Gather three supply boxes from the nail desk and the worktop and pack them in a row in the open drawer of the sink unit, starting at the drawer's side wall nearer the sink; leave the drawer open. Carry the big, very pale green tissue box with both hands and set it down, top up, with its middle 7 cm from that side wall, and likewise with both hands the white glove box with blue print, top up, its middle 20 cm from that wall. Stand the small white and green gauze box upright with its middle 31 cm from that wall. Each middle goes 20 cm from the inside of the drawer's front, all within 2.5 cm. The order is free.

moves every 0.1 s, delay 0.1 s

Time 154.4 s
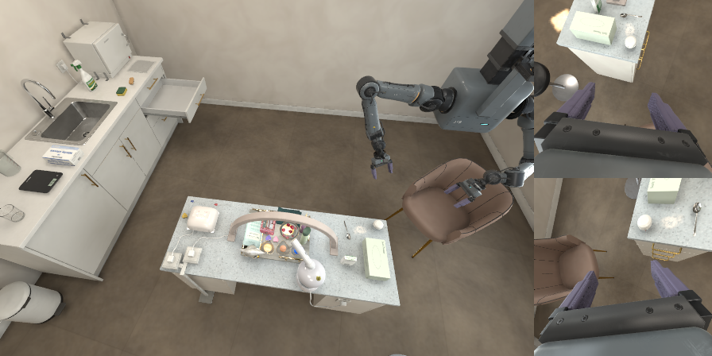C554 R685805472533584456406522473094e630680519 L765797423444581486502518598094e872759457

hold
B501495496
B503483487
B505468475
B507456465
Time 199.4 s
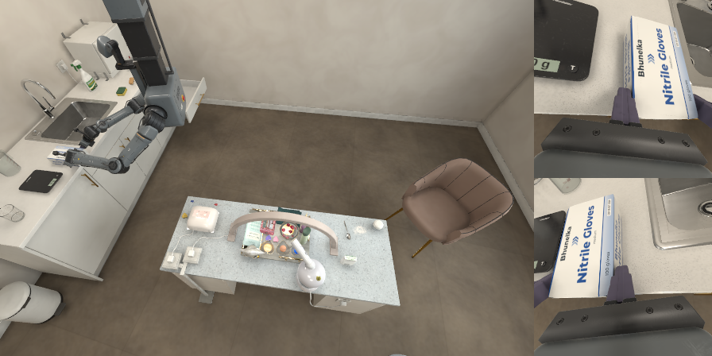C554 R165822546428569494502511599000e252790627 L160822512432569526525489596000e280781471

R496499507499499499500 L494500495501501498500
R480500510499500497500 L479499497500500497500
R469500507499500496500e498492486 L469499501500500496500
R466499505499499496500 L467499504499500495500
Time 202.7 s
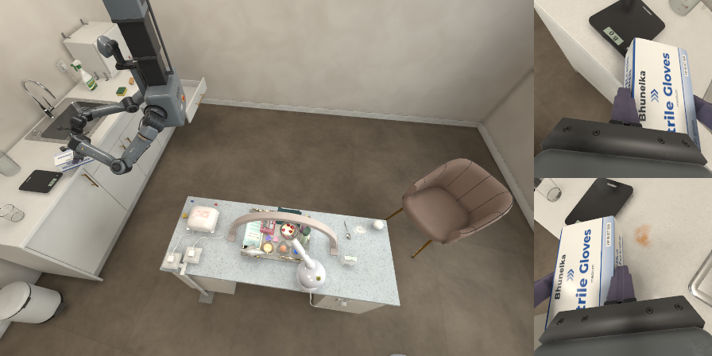C554 R159811534453575453440513579000e248780618 L176811505437575480457488590000e278784476

hold
R503498495
B499499500
B493497500
L499498504 B484493500
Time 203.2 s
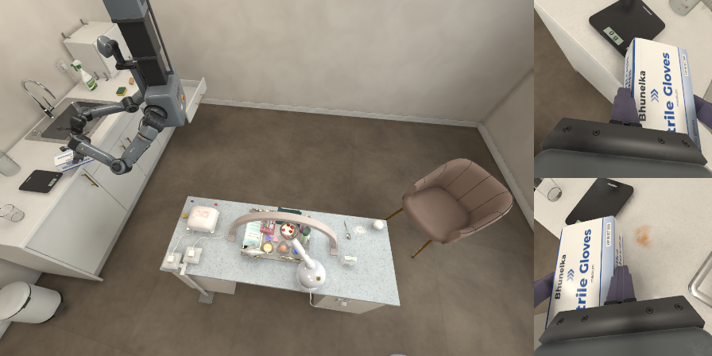C554 R159811534454575452440513579000e248780618 L176811505437575480457488590000e278784476

B474489500
B466486500
B458482500
B452479500
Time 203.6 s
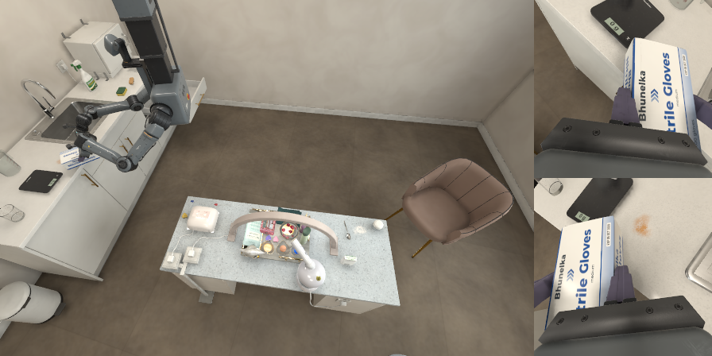C554 R168811540454575452440513579000e257780624 L186811510437575480457488590000e288784482

B447477500
B443476500
B440475501
B439474501
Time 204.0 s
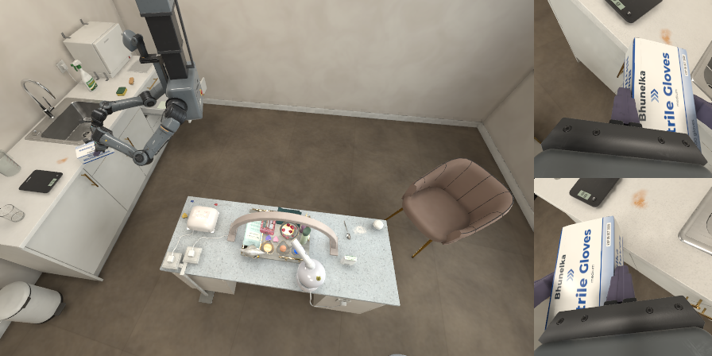C554 R190811553454575452440513579000e279780637 L208811523437575480457488590000e310784495

B440474500
B442476500
B445477500
B450479500
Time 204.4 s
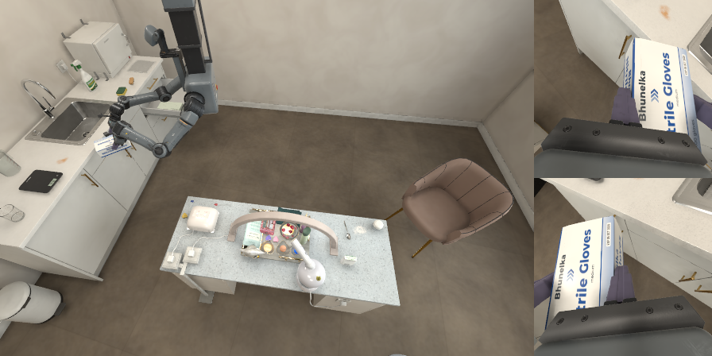C554 R216811568454575452439513579000e304780652 L233811538437575480457488590000e335784510

B456481500
B463484500
B471488500
B480492500
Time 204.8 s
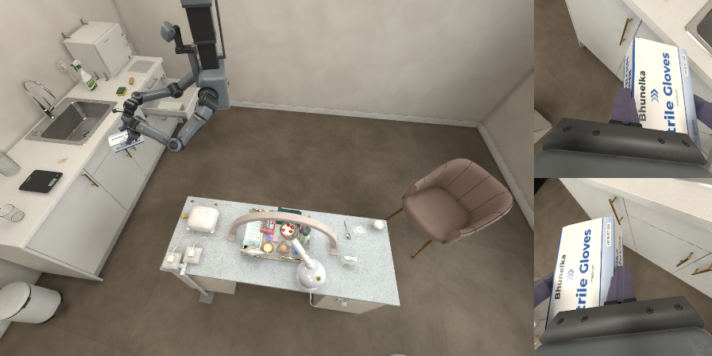C554 R236811580454575452439513579000e326780664 L254811550437575480457488590000e357784523

B490495500
B496498500
B493497500
B483493500
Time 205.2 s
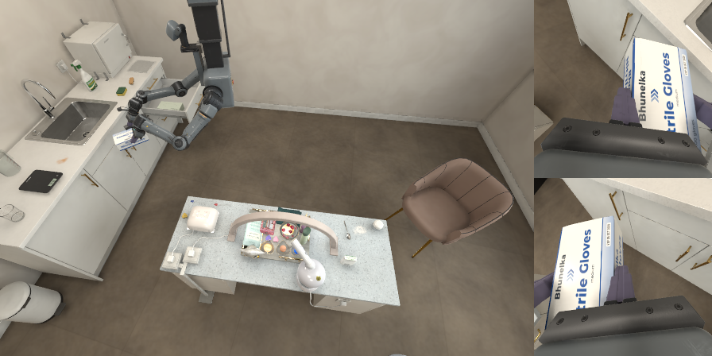C554 R240811582454575452439513579000e329780666 L258811553437575480457488590000e360784524

B473489500
B464486500
B457482500
B450480500
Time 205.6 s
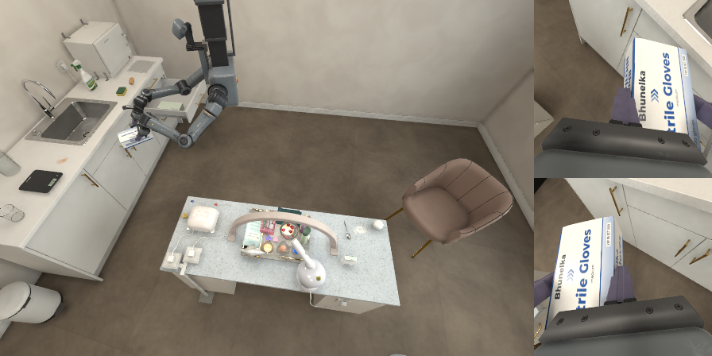C554 R250811587454575452439513579000e339780672 L267811558437575480457488590000e370784530

B445478499
B442476499
B440475500
B439475500
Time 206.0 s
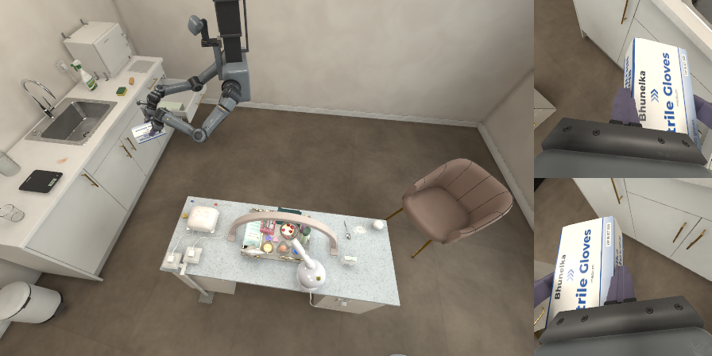C554 R272811601454575452440513579000e361780685 L290811571437575480457488590000e392784543

B439475499
B441476499
B445478500
R502497494 B450480500
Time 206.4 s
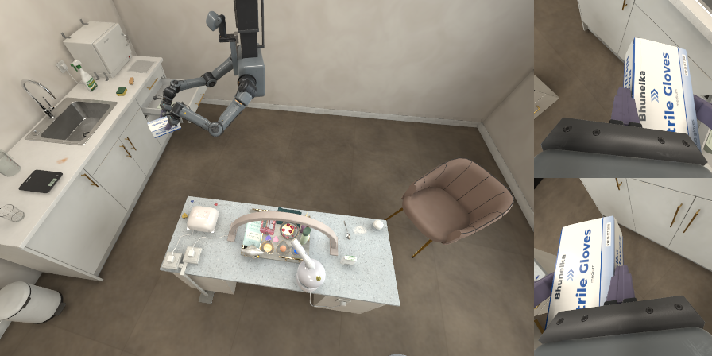C554 R298811616454575453440513579000e387780699 L315811586437575480458488590000e417784558

B457482500
B464485500
B472488500
B481492499
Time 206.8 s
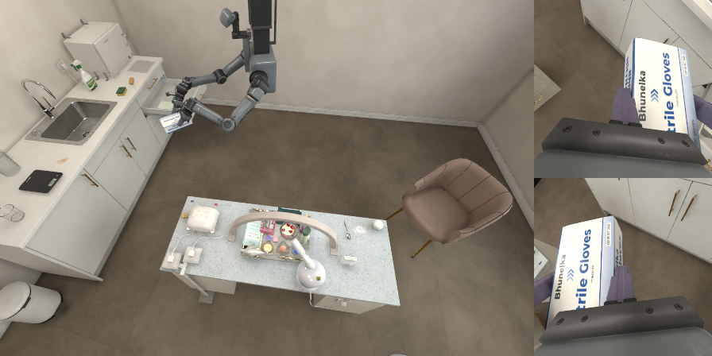C554 R317811626454575453440513579000e405780710 L334811597437575480458488590000e436784568

B490496500
hold
hold
hold
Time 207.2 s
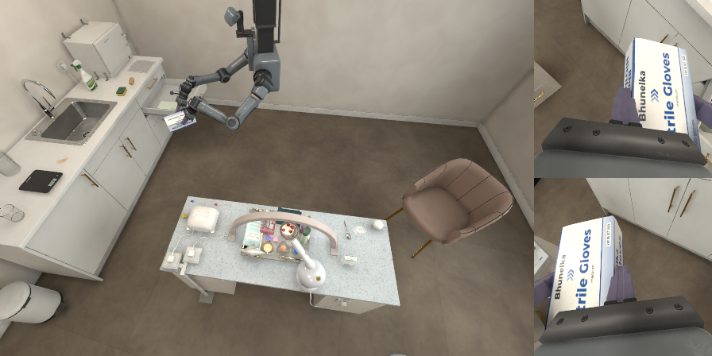C554 R322811629454575453440513579000e411780713 L339811600437575480458488590000e441784571

hold
hold
hold
hold
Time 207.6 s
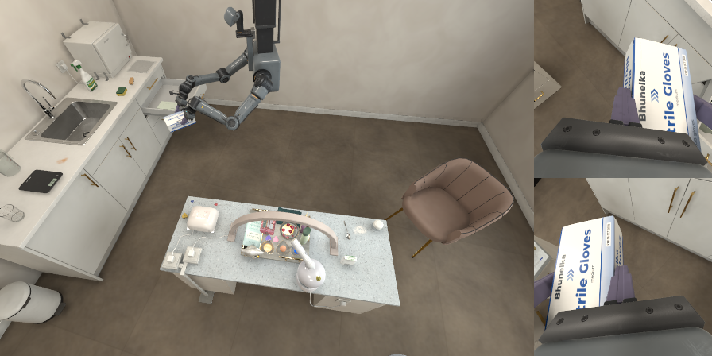C554 R321811629454575453440513579000e410780713 L339811600437575480458488590000e441784571

R506497503499501500500 L499498511500503501500
R509498513499503500500 L500498519501505501500
R513499526499506500500 L501498531501508501500
R515498536499509500500 L501498540501511501500
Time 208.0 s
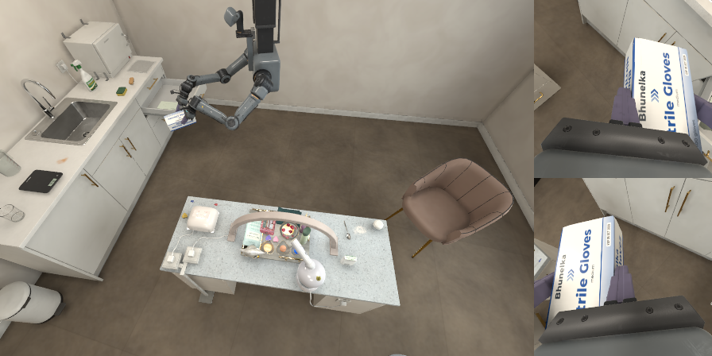C554 R322811633452575454442513581000e412783716 L339811603436575482461488591000e441785572

R517498541499510500500e520533523 L501498545501512501500
R518498540499511501500e522531520 L502498545501512501500
R518499540499511501500e522527518 L502498545501512501500
R517498540499510500500e522524516 L502499546502513501500
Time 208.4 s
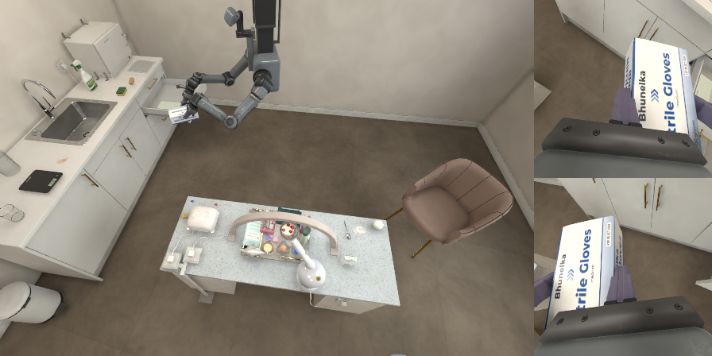C554 R329811652445575463457512589000e419797726 L340811619434575493476488596000e438786576

R517498540499510500500e523521513 L502499547502513500500
R517498539499511500500e524520512 L502498547501512500500
R517498539499511501500e524519510 L502498547501512501500
R517498539499511501500 L503498548502513501500
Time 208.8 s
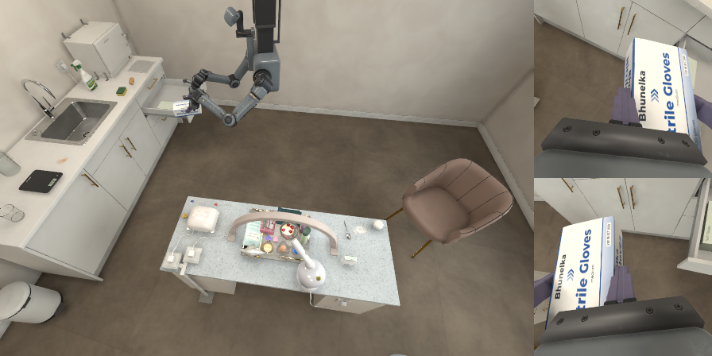C554 R335811671439575473473513596000e429806733 L341811637434575505494488599000e435786582

R517499539499511500500 L503498548502513500500
R516498539499511500500 L503498548501512500500
R516498538499510501500 L503498549501512500500
R516498538499511501500 L503498550502513500500
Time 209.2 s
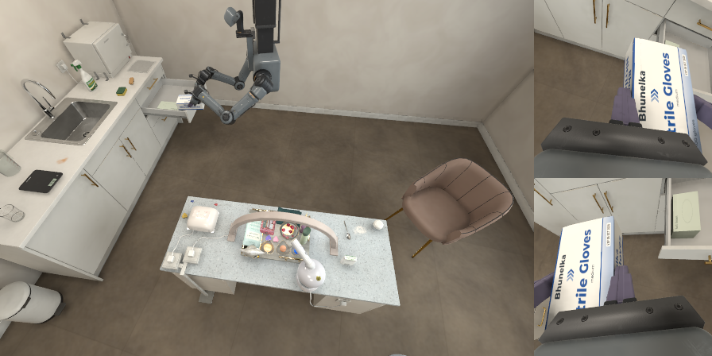C554 R342811690436575484491513599000e439813736 L342811656436575516511488599000e431785589

R516498538500511501500 L504499550502513500500e493500522
R516498538500511501500 L504498550502513501500e493500524
R516498538499511501500 L504498550502513500500
R516498537499511501500 L505498550501513500500
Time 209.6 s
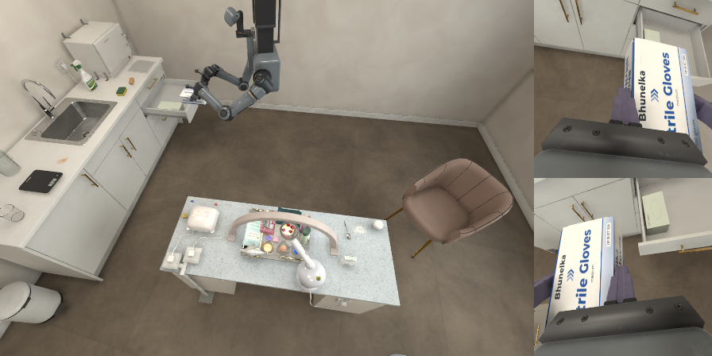C554 R349811709434575496508512599000e448818740 L343811675440575528529488595000e427784598

R515497537499511501500 L505498550501512500500
R515497537499511501500 L505498551502512500500
R515498537500511501500 L505498552502513500500
R514498536500511501500 L506498551502513500500
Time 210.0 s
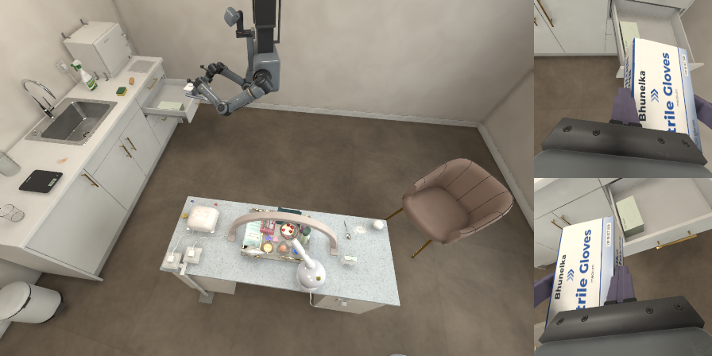C554 R356811727434575508526513596000e457821742 L344811695446575538545488588000e423781609

R514497536499511501500 L506498551502512500500
R513497534499510501500 L506497549501512500500e496490533
R510498526500508501500 L506497540501510500500
R506498517500505501500 L505498529502507500500
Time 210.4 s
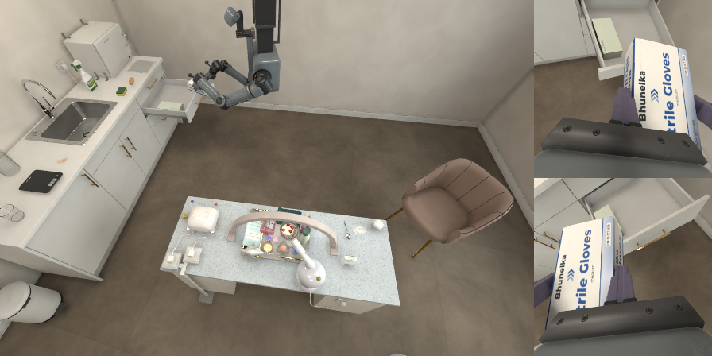C554 R363811744436575519542513590000e463822745 L345811715453575547560488579000e420776622

R502498507 L504499517
L504498508
R499497497500500501500
hold
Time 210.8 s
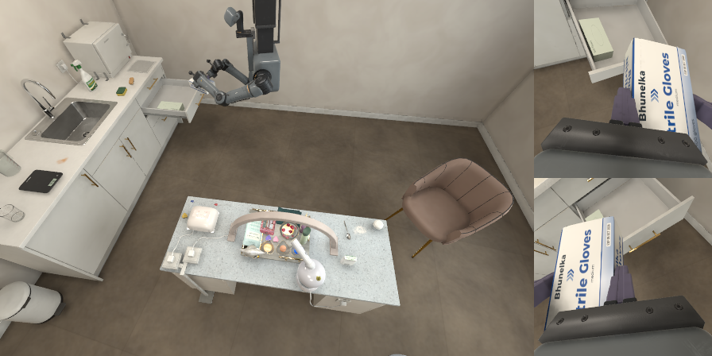C554 R365811749437575522546512588000e465822746 L345811721456575549564488576000e419774626

L503498506
hold
hold
R498498496499499501500 B501499500
B506496500
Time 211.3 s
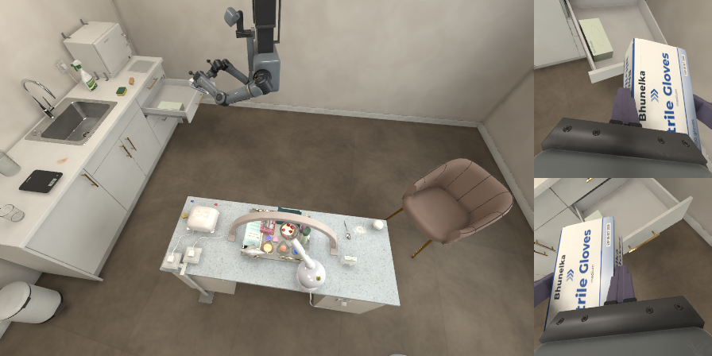C554 R365811750438575523547512588000e465822747 L345811721456575550564488576000e419774626

R498497497 B513490499
B521482499
B529476499
B536470499
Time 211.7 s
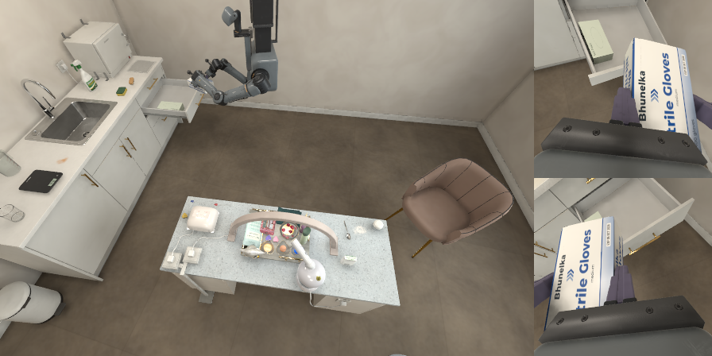C554 R359811753438575523547512587000e459822750 L340811724456575549564488576000e413774630

B541466498
B545463498
B548460498
B550458498
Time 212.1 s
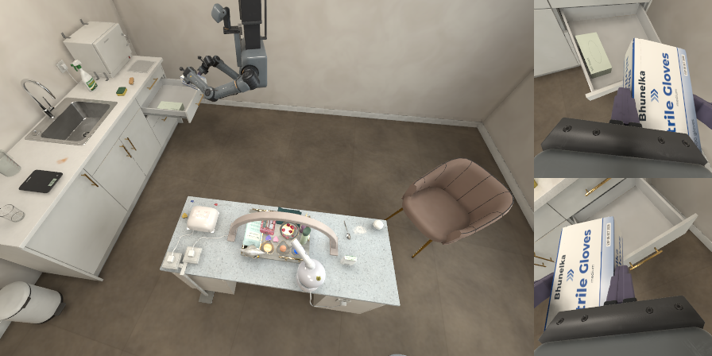C554 R340811766438575523547512587000e440822762 L320811738456575550565488575000e394774643

B550458497
B549459497
B547461498
B543464498
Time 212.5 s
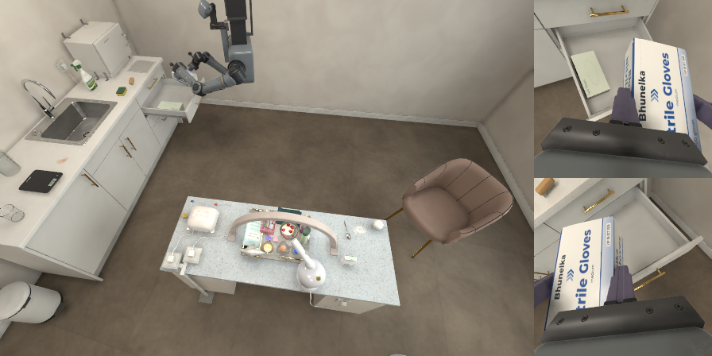C554 R316811783438575524548512587000e416822778 L296811755456575550565488575000e369774659

B538469498
B532474499
B526479499
B518484499
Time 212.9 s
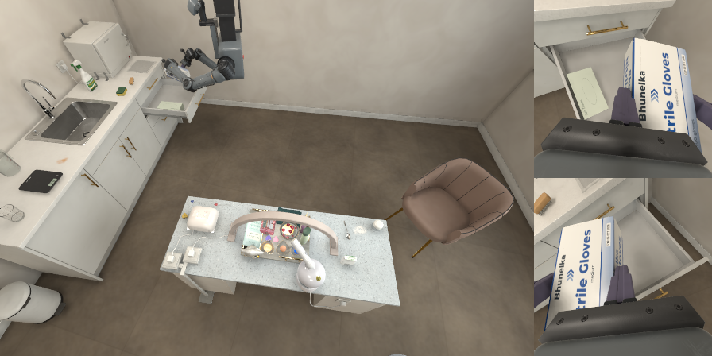C554 R295811797438575524548512587000e395822793 L276811769457575550566488574000e347774674

B510491499
B505496500
B508493500
B518484500
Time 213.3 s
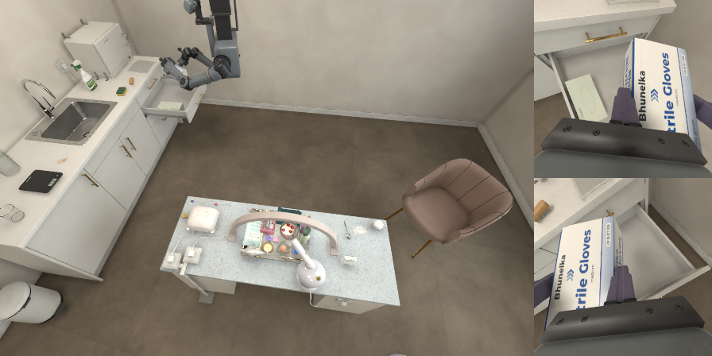C554 R291811801438575524549512587000e391822795 L271811773457575551566488574000e343774676

B529474500
B537467500
B541462500
B543461500
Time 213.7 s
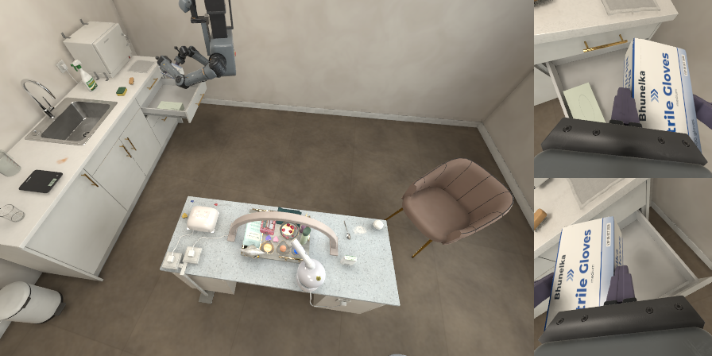C554 R279811809438575524549512587000e379822804 L259811781457575551566488574000e331774685

B542462500
B538465500
B531472500
B522480500
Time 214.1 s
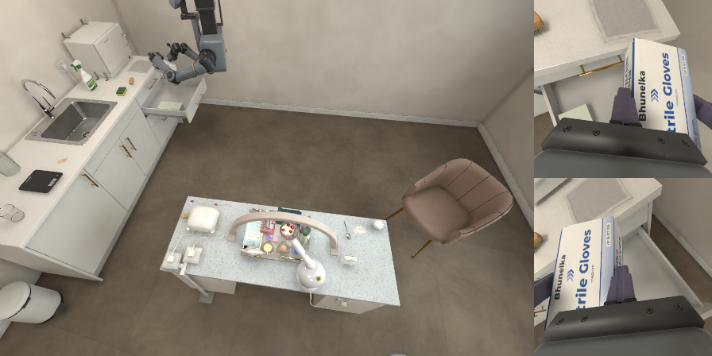C554 R258810824438575524549512587000e359822819 L238810796457575551566488574000e311774700

B511490500
hold
hold
hold
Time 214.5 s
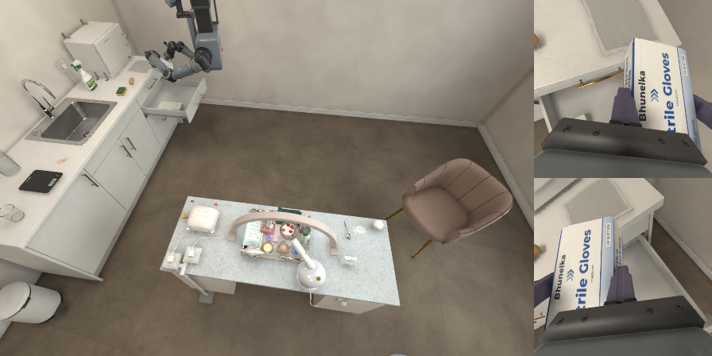C554 R251811829438575524549512587000e352822824 L232811801457575550566488574000e304774705

hold
hold
hold
hold
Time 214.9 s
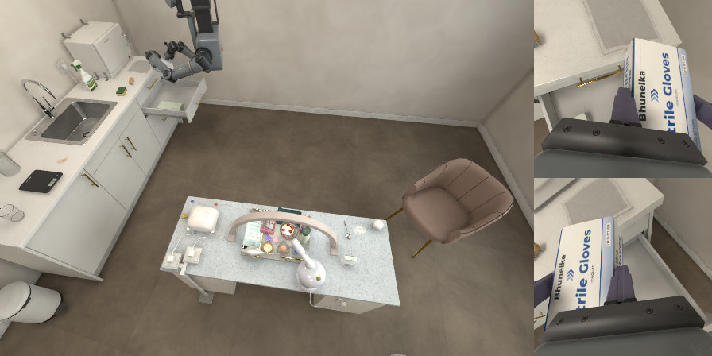C554 R252811829438575524549512587000e352822823 L232811801457575550566488574000e304774705

hold
hold
R500505494499497501500 L508505501501499500500
R502514491499494501500 L513514497501496500500
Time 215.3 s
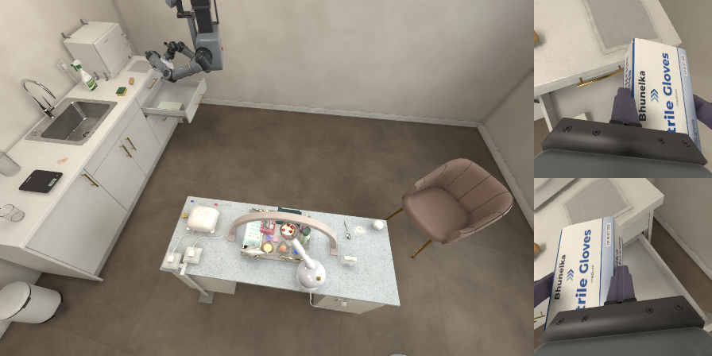C554 R252811829438575524549512587000e352822823 L232811801457575550566488574000e304774705

R505525488500490501500 L519526491501492500500
R506533485500487501500 L524534487502489500500
R507537483499485501500 L526538486502487500500
R508537482499485501500e524471581 L526538486501487500500
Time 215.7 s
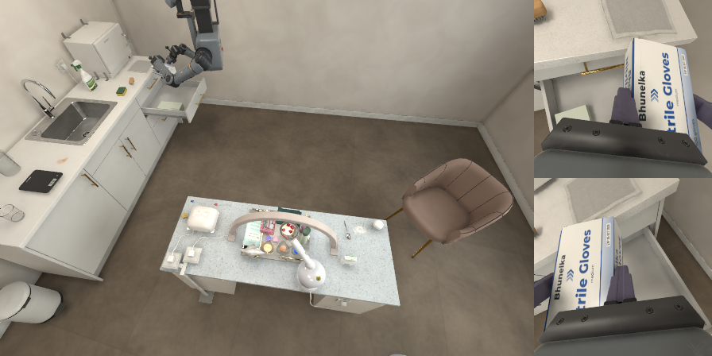C554 R254822825436575517537512592000e361821835 L238822795450575544556488582000e309784697

R508537482499486501500e517462576 L526538487501488499500
R509539481499486501500e508463560 L526539487502488499500
R508539482498486501500e503471540 L524539488502489500500
R507539484498488501500e502482522 L521539491501491500500
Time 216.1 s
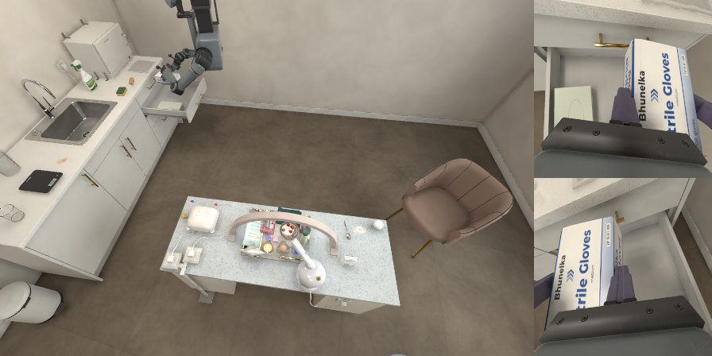C554 R258839820434575504518512598000e368807866 L248839787442575534538488592000e316794688

R505539487499491501500e502491509 L516539495501493500500
R504539488499493501500e501499501 L513539497501495500500
R503539490499495501500e501504496 L509539499502497500500
R503539492 L506540502
